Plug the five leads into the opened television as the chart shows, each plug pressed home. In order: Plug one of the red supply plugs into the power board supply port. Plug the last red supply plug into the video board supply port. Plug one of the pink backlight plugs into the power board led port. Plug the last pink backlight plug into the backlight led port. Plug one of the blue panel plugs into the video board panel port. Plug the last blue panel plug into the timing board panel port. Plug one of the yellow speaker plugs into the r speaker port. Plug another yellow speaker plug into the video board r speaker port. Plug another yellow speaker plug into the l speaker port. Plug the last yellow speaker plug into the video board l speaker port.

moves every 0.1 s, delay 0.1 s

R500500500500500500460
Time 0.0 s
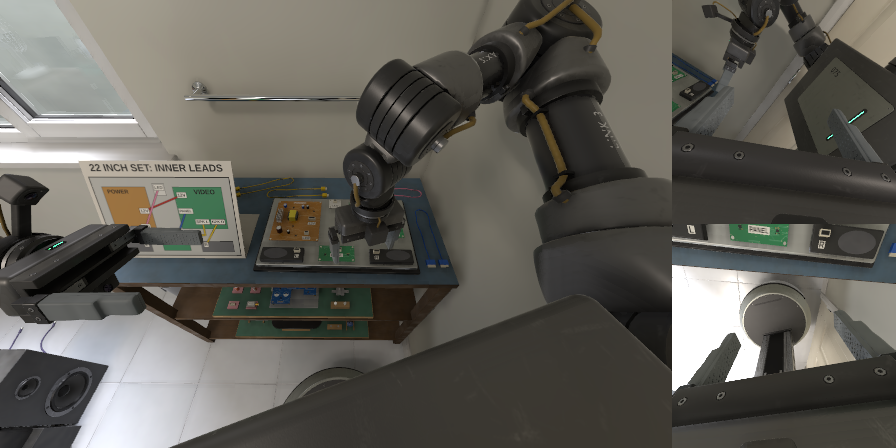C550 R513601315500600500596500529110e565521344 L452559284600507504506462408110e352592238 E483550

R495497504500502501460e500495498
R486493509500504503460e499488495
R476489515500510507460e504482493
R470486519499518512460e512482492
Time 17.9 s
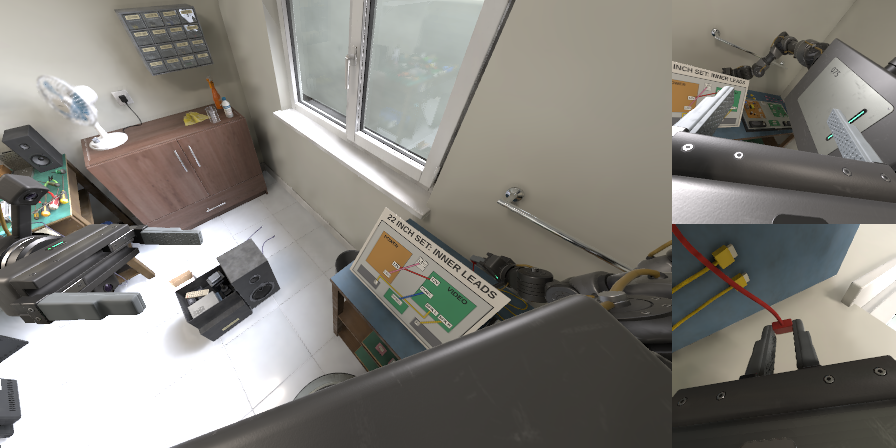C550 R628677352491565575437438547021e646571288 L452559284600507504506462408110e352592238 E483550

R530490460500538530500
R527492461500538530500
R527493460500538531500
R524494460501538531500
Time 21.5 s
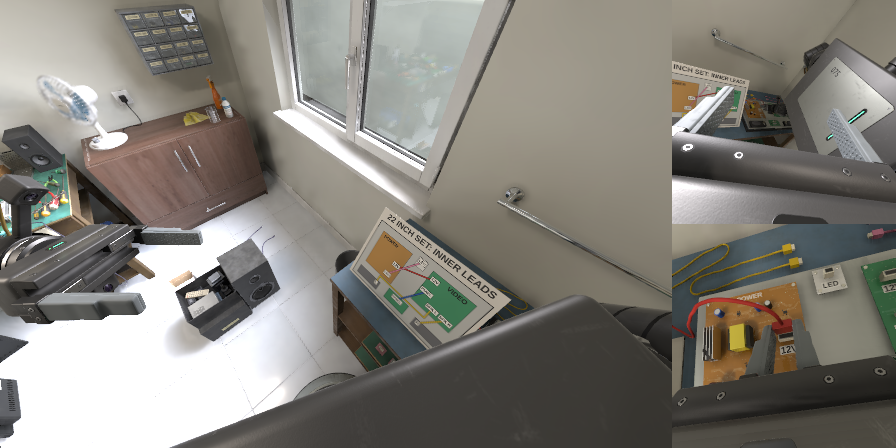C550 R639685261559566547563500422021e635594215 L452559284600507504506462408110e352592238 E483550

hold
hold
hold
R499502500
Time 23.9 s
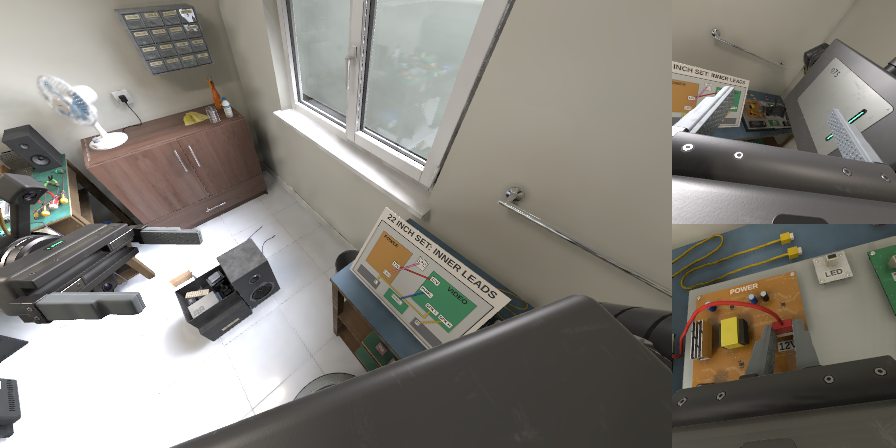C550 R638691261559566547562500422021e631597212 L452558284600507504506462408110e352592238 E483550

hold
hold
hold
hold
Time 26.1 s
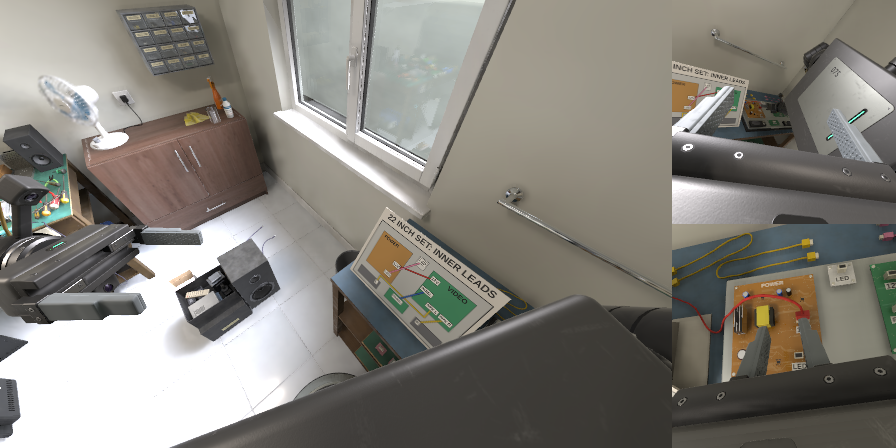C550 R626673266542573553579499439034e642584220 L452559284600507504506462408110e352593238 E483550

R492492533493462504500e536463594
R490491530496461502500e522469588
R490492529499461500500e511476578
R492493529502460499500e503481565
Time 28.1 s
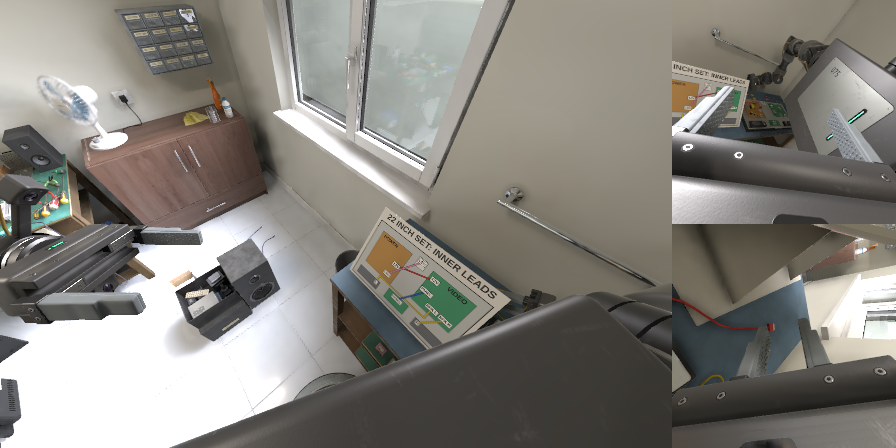C550 R616665319437549560452415520034e651568276 L452559284600507504506462408110e352592238 E483550

R499505519528474467500
R499506518527474466500
R500508517525474466500
R500510517523474466500
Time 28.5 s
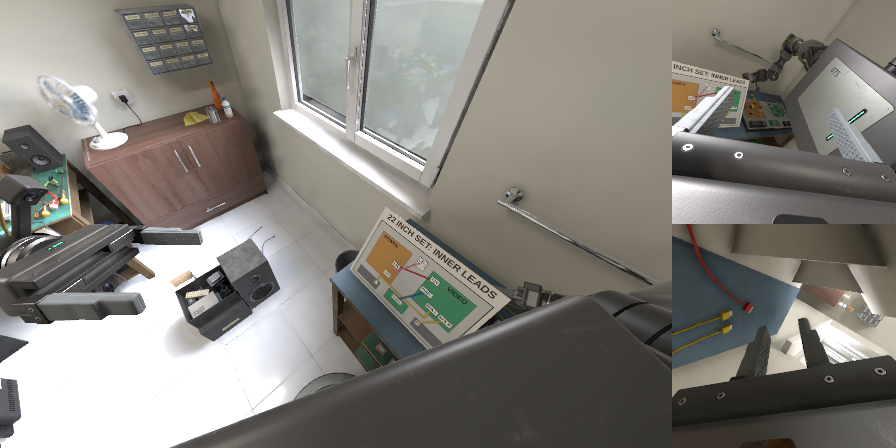C550 R616667326439555557423441475034e650566279 L452559284600507504506462408110e352592238 E483550

R500511515520476468500
R499513514517479471500
R499516512513483476500
R498517510509488483500
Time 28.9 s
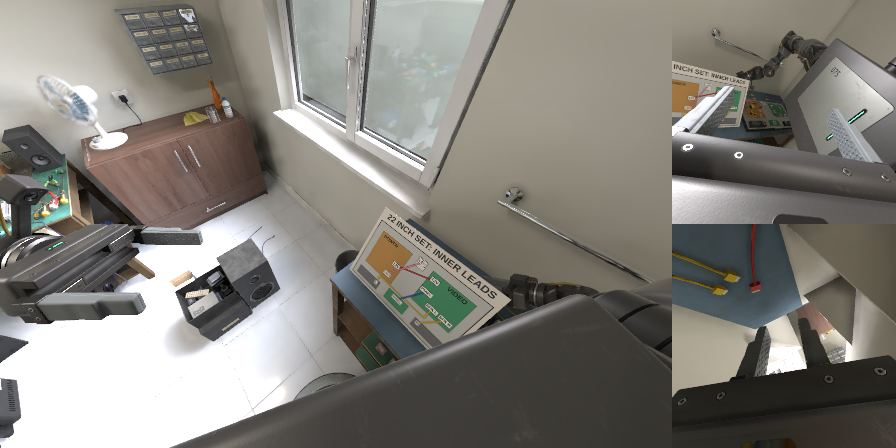C550 R616672332447564555422487439034e650565281 L452559284600507504506462408110e352592238 E483550

R498517507504493490500
R498514504
hold
hold
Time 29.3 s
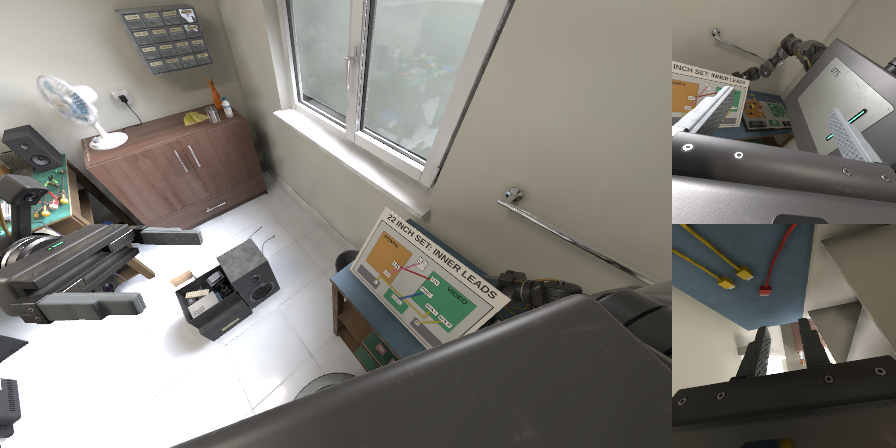C550 R615678334450568554426500432034e649570280 L452559284600507504506462408110e352592238 E483550

hold
R500500500
hold
R498502505
R495505511500501500500
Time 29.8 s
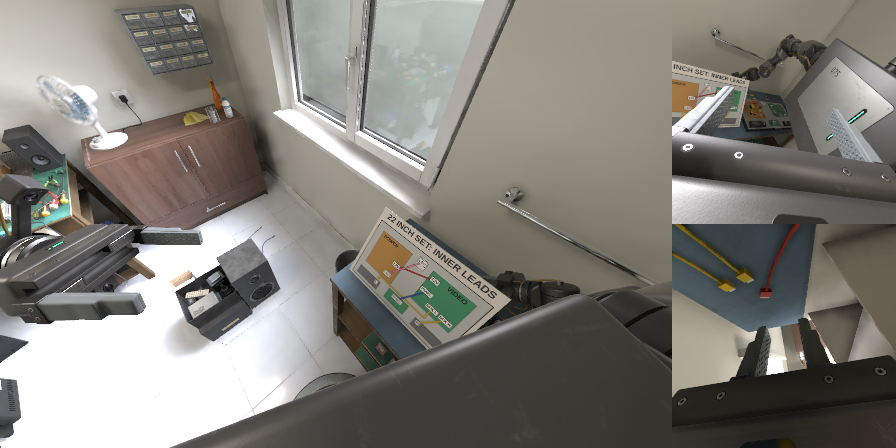C550 R615678335450568554426500432034e649570280 L452559284600507504506462408110e352592238 E483550

R492509517500503500500
R491512518500505500500
R491514521500507500500
R492516521500508499500
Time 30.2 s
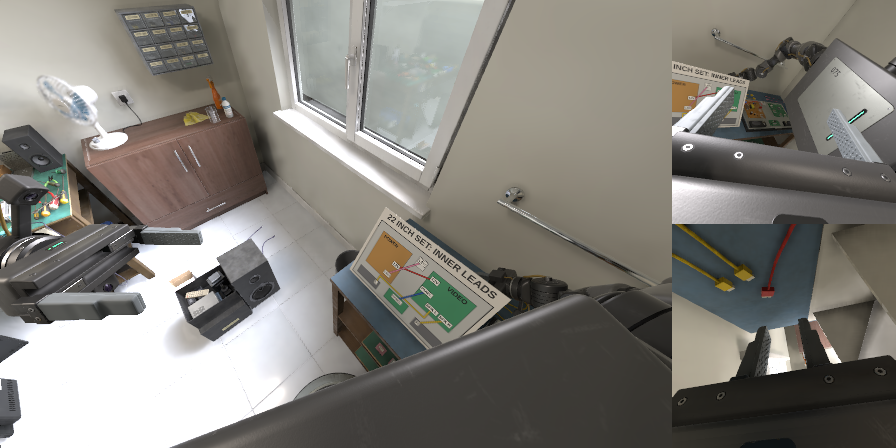C550 R612682341453568556423500436034e648577279 L452559284600507504506462408110e352592238 E483550

R492518521499509499500
R493520520499509500500
R493521519500508500500
R493521517500507500500
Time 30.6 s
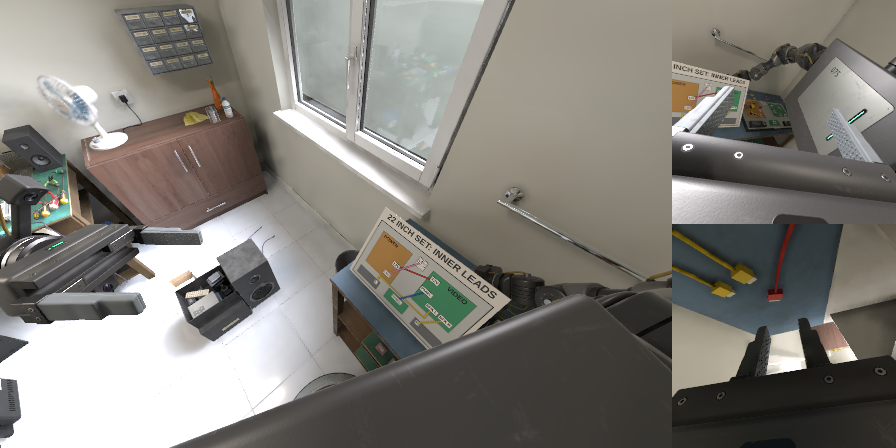C550 R609690350460568561416499445034e644587279 L452559284600507504506462408110e352592238 E483550

R494520514
R495519511500503499500
R497517508
R497515506
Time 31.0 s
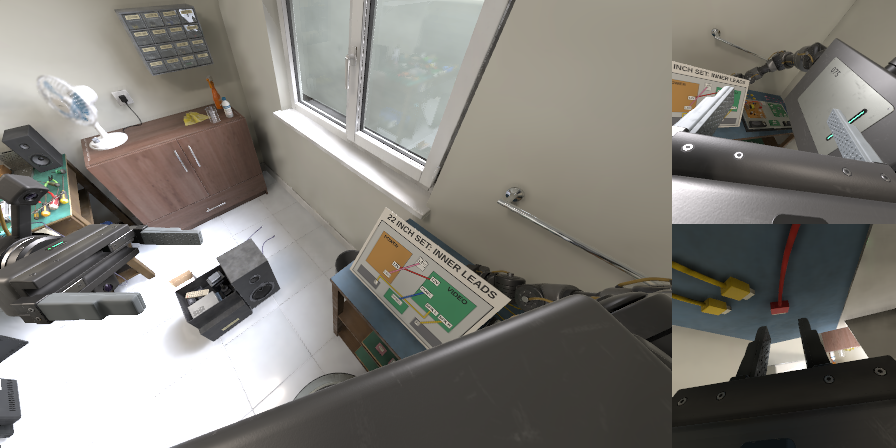C550 R607698355464568564413500450034e640597279 L452559284600507504506462408110e352592238 E483550

R498512504500500500500
R499509502
R500506500
hold
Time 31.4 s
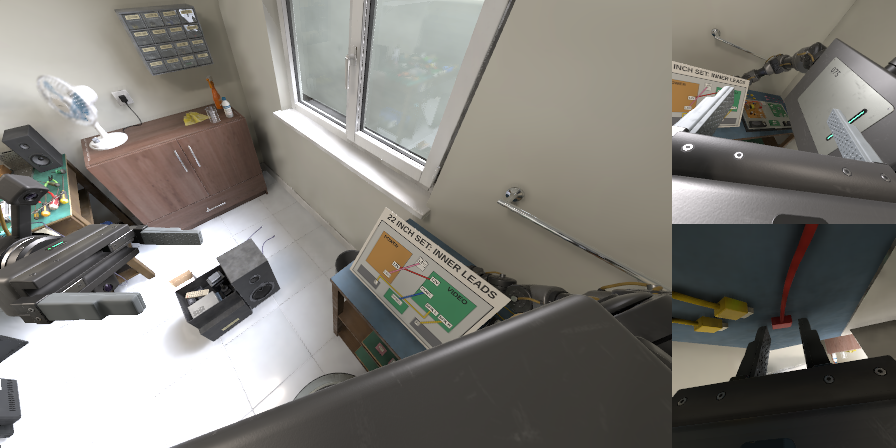C550 R606703357464568564413500450034e637601280 L452559284600507504506462408110e352592238 E483550

hold
hold
R500500500500500500466
hold
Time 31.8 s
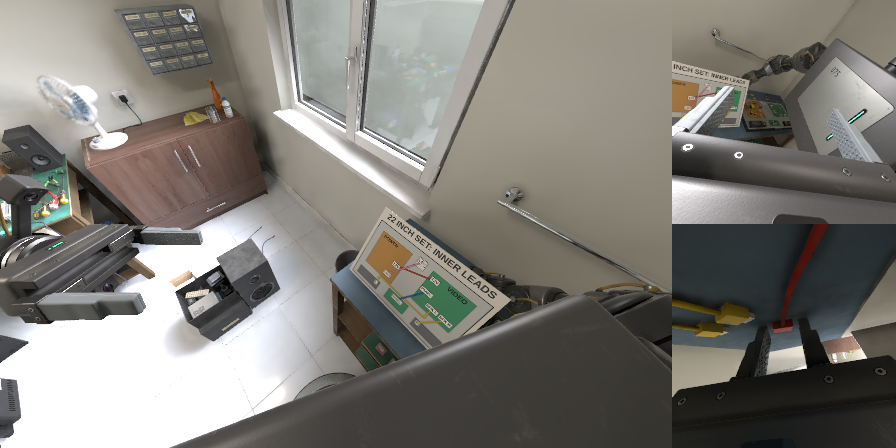C550 R606703357464568564413500450032e637601280 L452559284600507504506462408110e352592238 E483550

hold
hold
R502496498
R506487492
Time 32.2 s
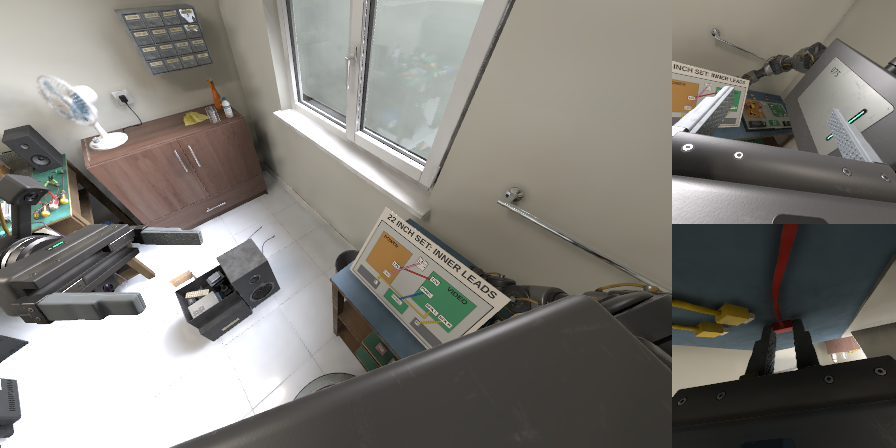C550 R606702356464568564413500450021e637601280 L452559284600507504506462408110e352592238 E483550

R513478485499501501500
R519471477498504502500
R525468470494509505500
R528469465489519509500
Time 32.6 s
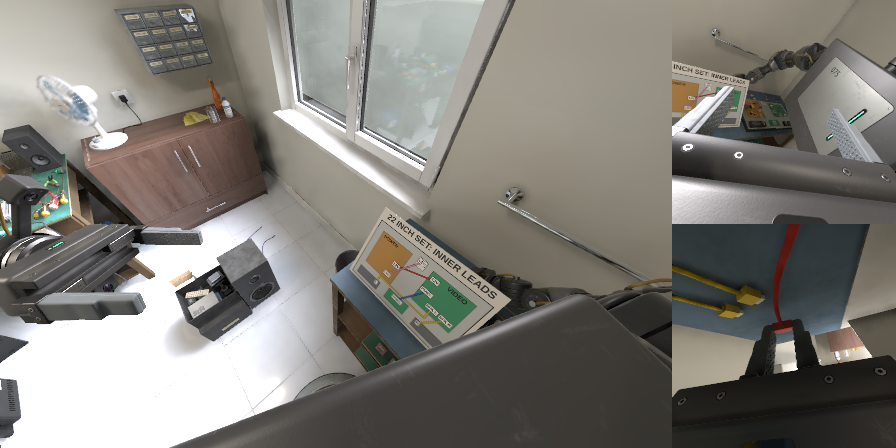C550 R613692348466570563410496456021e645587277 L452559284600507504506462408110e352593238 E483550

R530472462485528512500
R530476461482535515500
R529480463482538516500
R528483463483541516500
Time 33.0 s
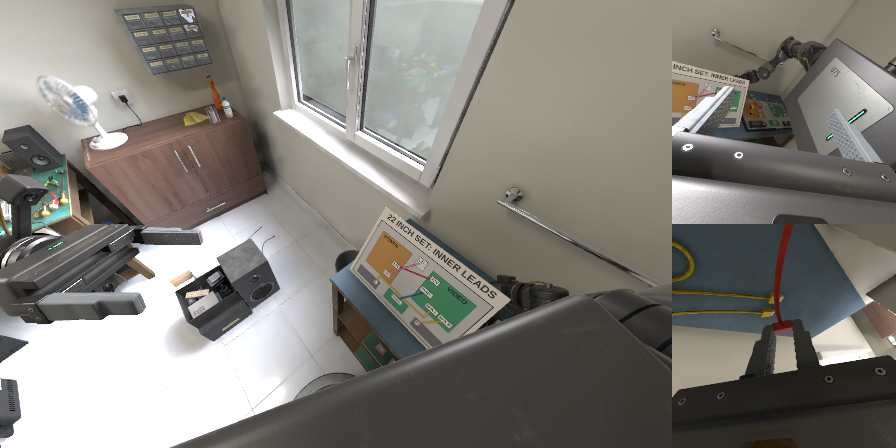C550 R626681331480579557405470509021e650567280 L452559284600507504506462408110e352593238 E483550

R527485463485542515500
R526487462487544515500
R525488463489545514500
R524490463491546514500
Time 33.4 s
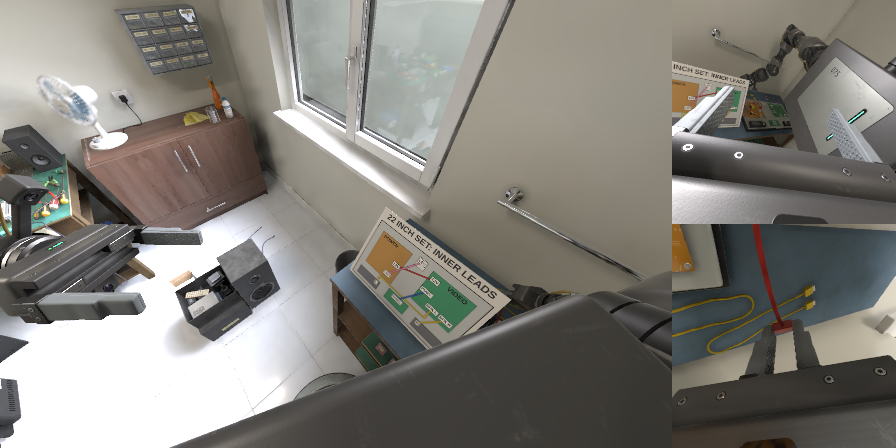C550 R636676316497587550436460565021e649555286 L452559284600507504506462408110e352593238 E483550

R524491463493546514500
R524492462496547513500
R523492462498547512500
R523493462500548511500
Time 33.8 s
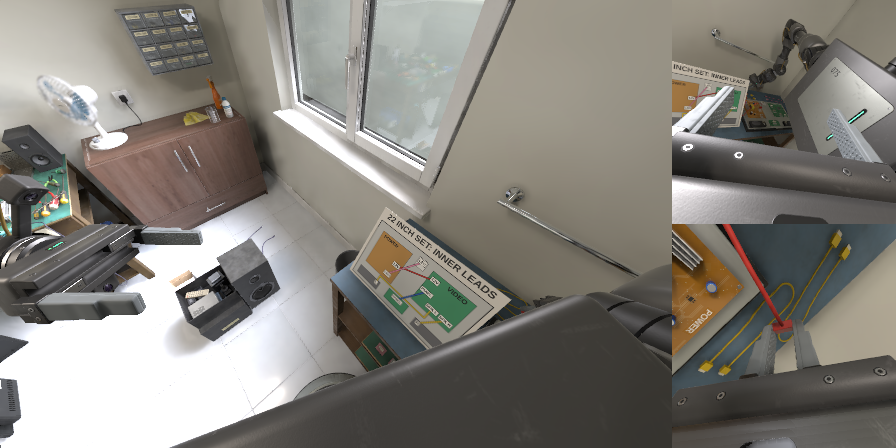C550 R645673303509589544488457590021e648550288 L452559284600507504506462408110e352592238 E483550

R522495462502547511500
R521496461505547511500
R521497460507548510500
R521497460509548510500
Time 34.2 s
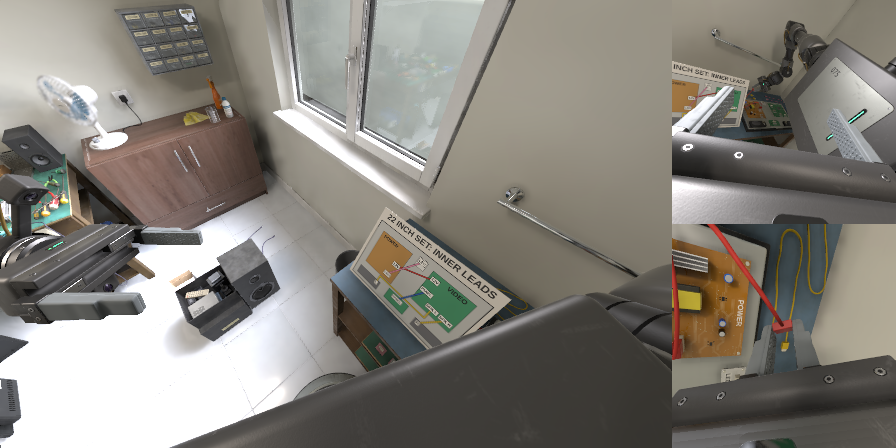C550 R653671287523590538551456573021e649552286 L452559284600507504506462408110e352592238 E483550

R521498461512547509500
R520499459515547509500
R520501459517546509500
R519503459519544509500
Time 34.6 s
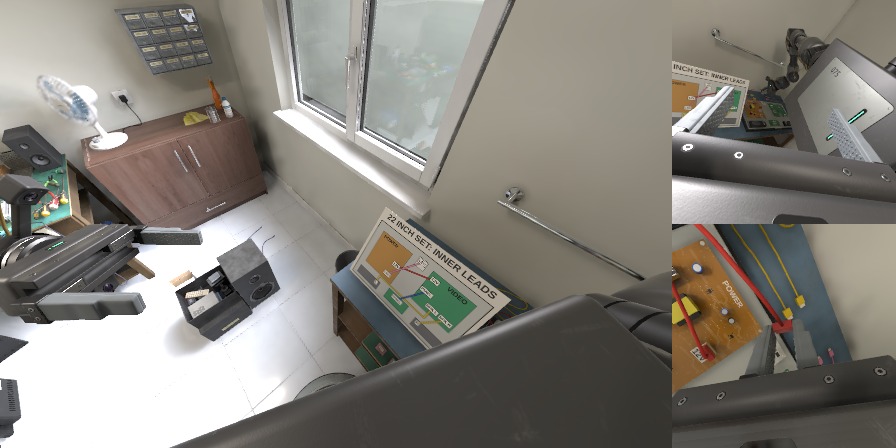C550 R662670269537586536590457510021e651559278 L452559284600507504506462408110e352592238 E483550

R519505459521543510500
R518506458523542510500
R518509459525540510500
R517513459525537509500
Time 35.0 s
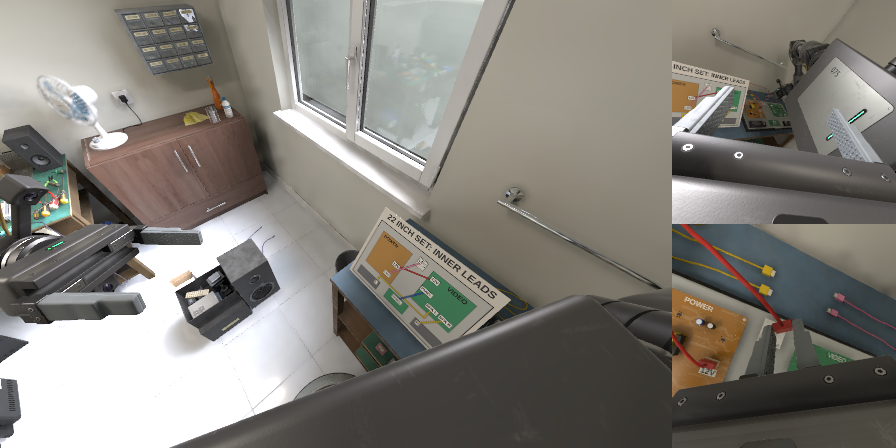C550 R669673255545581538585474455021e652569263 L452559284600507504506462408110e352592238 E483550

R515517461523532509500
R511520468518524507500
R508523475513516505500
R505523485507509502500
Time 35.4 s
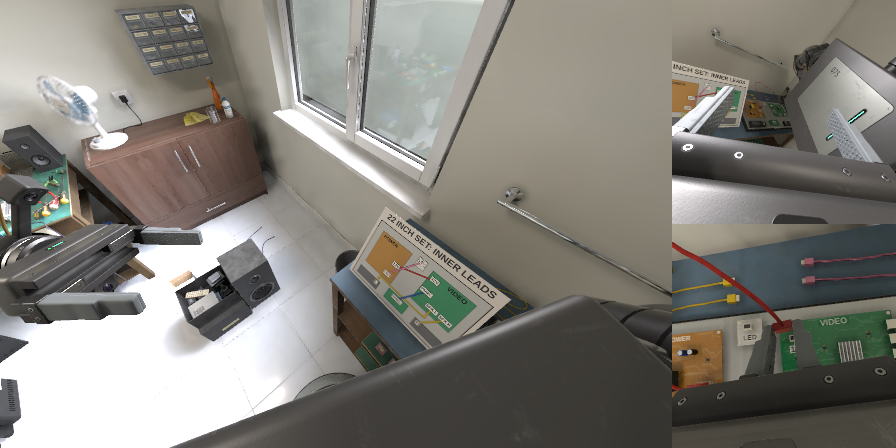C550 R674682241552574542563500423021e650580247 L452559284600507504506462408110e352592238 E483550

R502518493
R501510498
hold
hold
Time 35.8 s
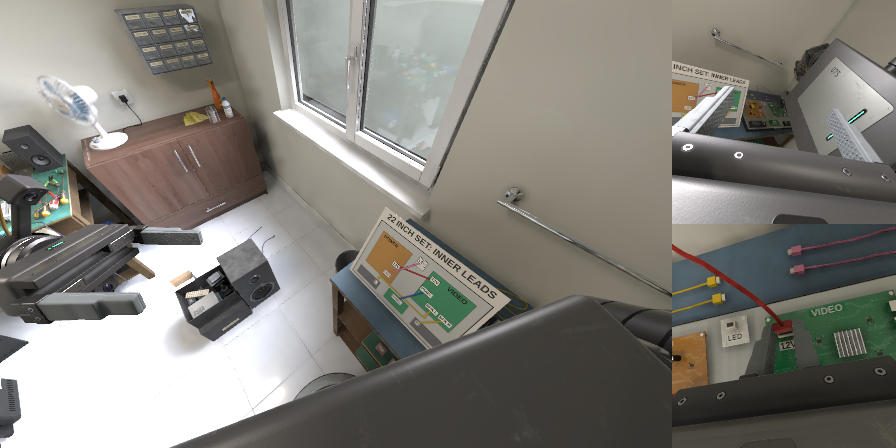C550 R674686239553574542562500422021e648584243 L452559284600507504506462408110e352592238 E483550

hold
hold
hold
hold
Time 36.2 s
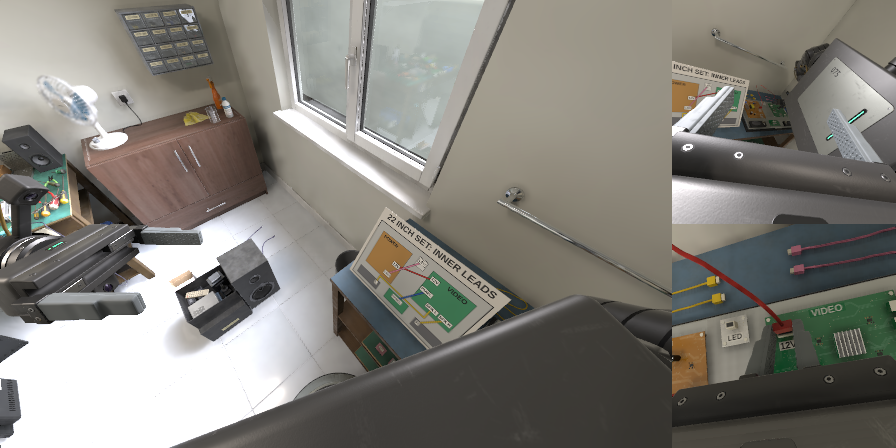C550 R674686239552574542562500422021e648584243 L452559284600507504506462408110e352592238 E483550

hold
hold
R499502501501500499500
R499504502
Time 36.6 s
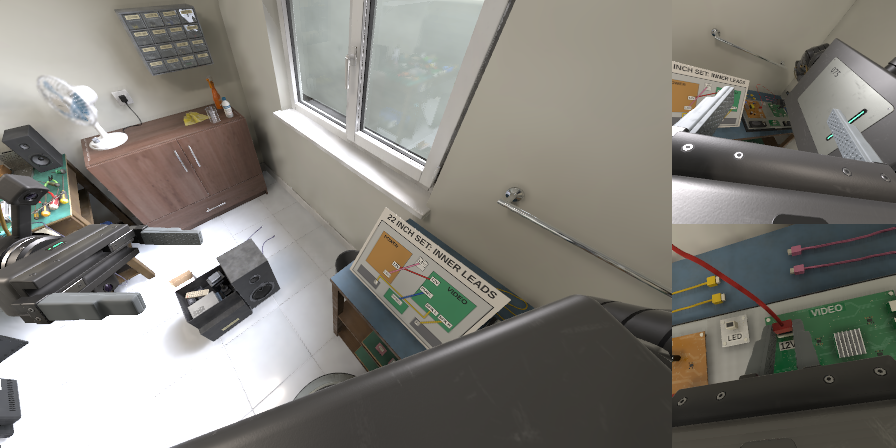C550 R674686239553574542562500422021e648584243 L452559284600507504506462408110e352592238 E483550

R499505501501501499500
R500505500
R499506500501500500500
R500506500
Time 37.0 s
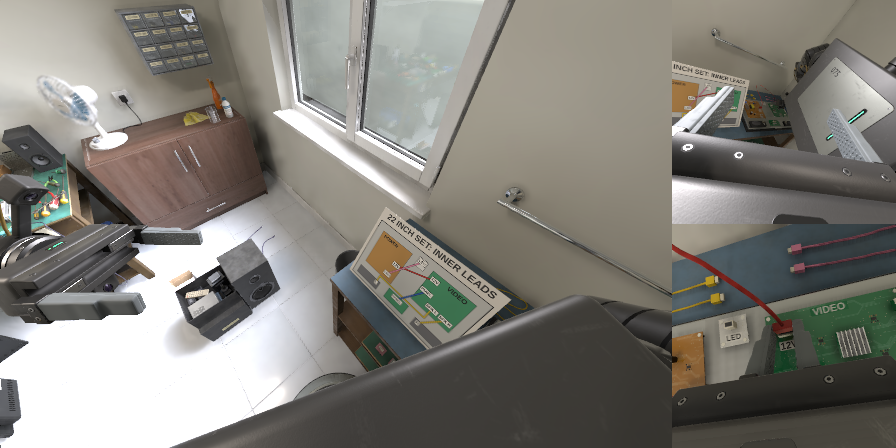C550 R674688240554573542562500421021e647586242 L452559284600507504506462408110e352592238 E483550

R500507500
R500507500
R500508500
R500509500
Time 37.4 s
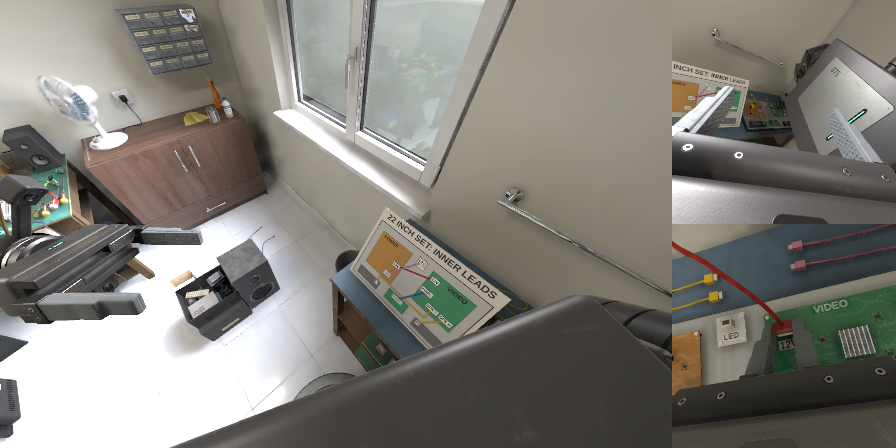C550 R675690240554572543562501421021e647588241 L452559284600507504506462408110e352593238 E483550

R500509500499500501500
R500505500
R500503500
R500501500
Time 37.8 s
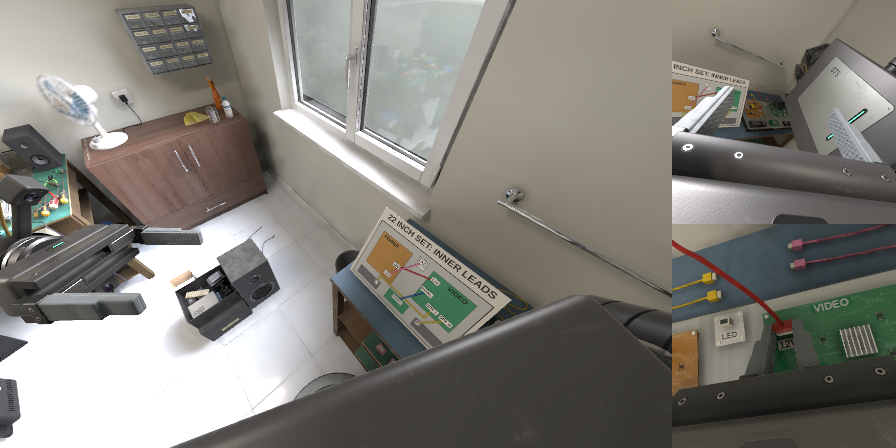C550 R674690240554572543562501421021e646588240 L452559284600507504506462408110e352592238 E483550

R500499500
hold
hold
hold
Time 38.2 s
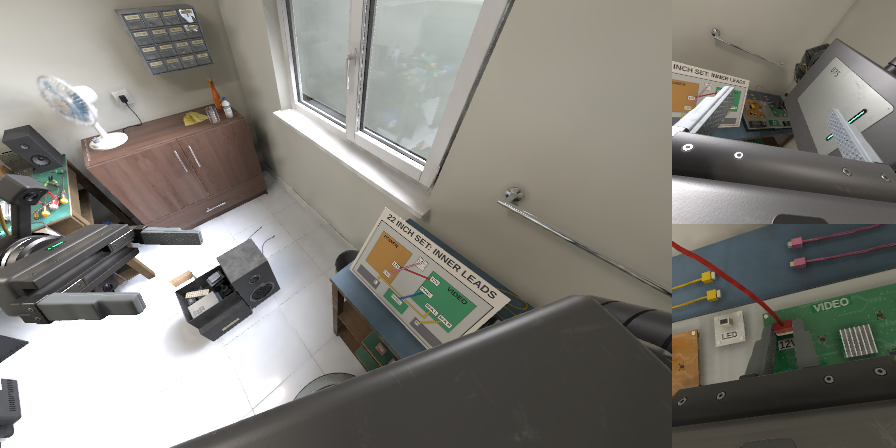C550 R674690240553573543562501421021e646587241 L452558284600507504506462408110e352592238 E483550

hold
hold
hold
R500499500500500500515
R500499500500500500513
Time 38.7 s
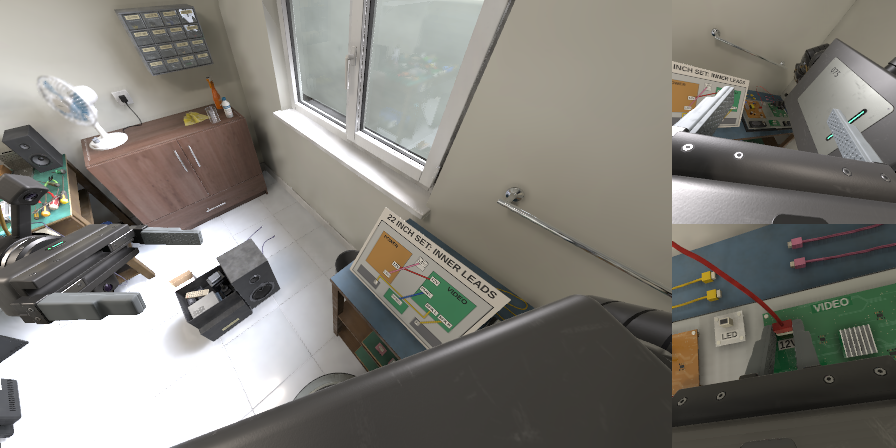C550 R674690240553573543562501421021e646587241 L452559284600507504506462408110e352592238 E483550

hold
hold
R499498499
R494492495
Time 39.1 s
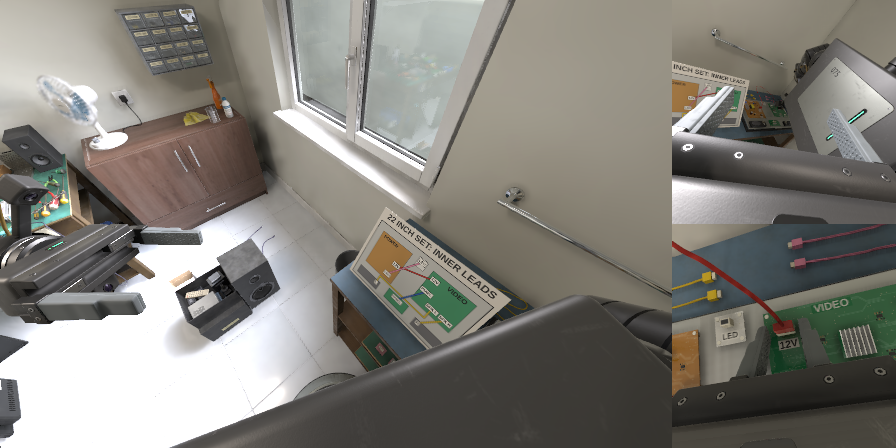C550 R674690240553573543562501421034e647587241 L452559284600507504506462408110e352592238 E483550

R488483490
R482474486
R480467487499500499500e505482491
R483463501492497497500e510472507
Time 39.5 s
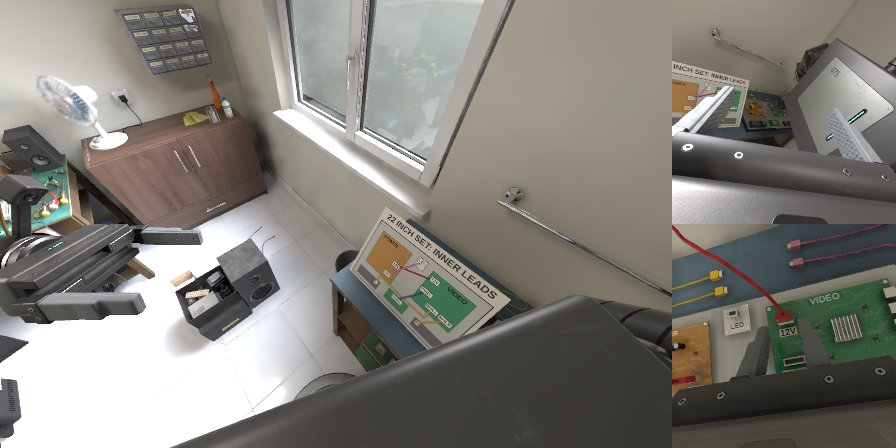C550 R668681235554573542562500421034e648583239 L452559284600507504506462408110e352593238 E483550

R487463517484494496500e514463530
R491471528475490496500e513464561
R493480529469488496500e508466581
R497484527468487496500e500464584
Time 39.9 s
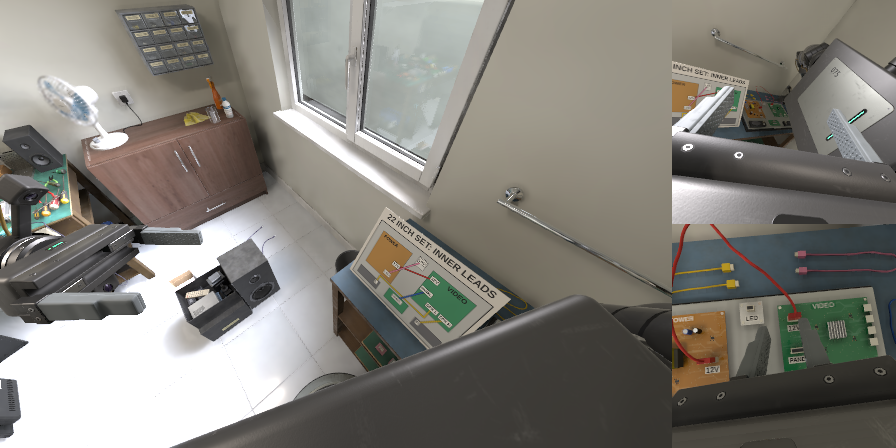C550 R663668244554581521571469436034e653569259 L452558284600507504506462408110e352592238 E483550

R499485521471488497500
R499483515475490499500
R499481511480492500500
R500485507487495501500
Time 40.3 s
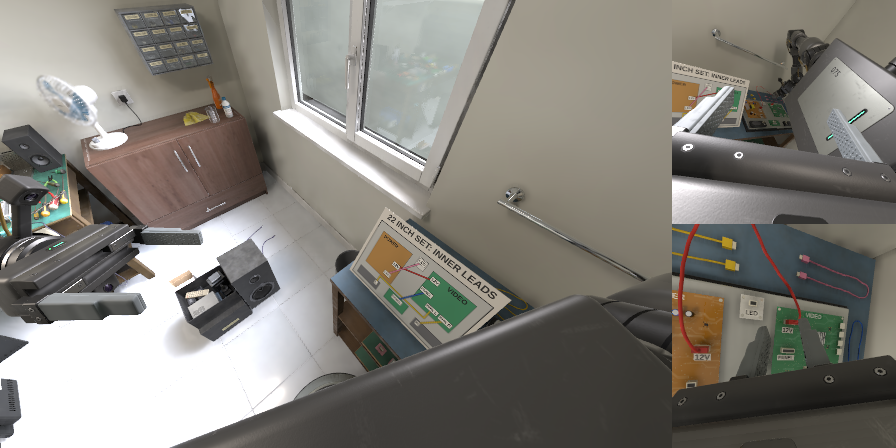C550 R663662251554584502577451459034e650554284 L452559284600507504506462408110e352593238 E483550

hold
hold
hold
hold
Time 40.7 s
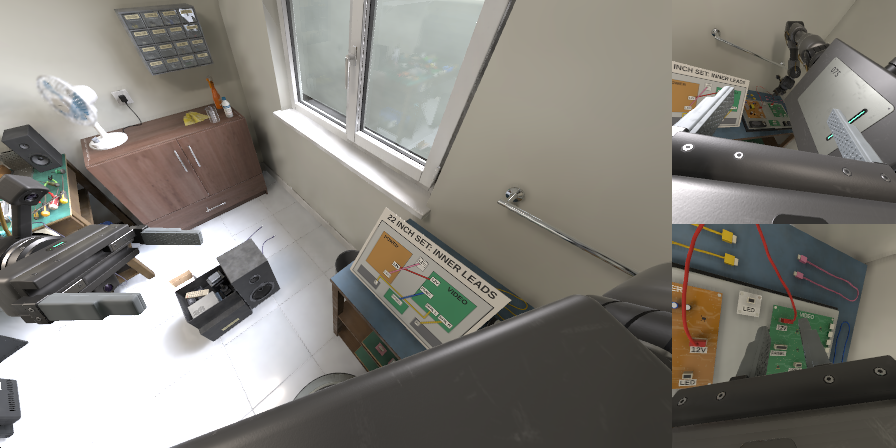C550 R663661251553585500578451461034e649550287 L452559284600507504506462408110e352593238 E483550

B500500498
B500500490
B500500476
R501500499 B500500461
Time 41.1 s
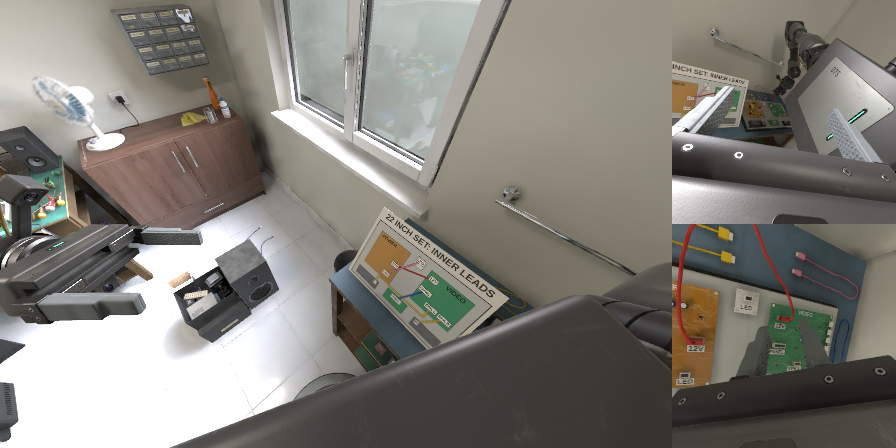C550 R663661251554584500578451461034e648550289 L452559284600507504506462408110e352592235 E483550

B500500449
L502500500 B500500438
R500500499 B500500430
R500500499 B500500425
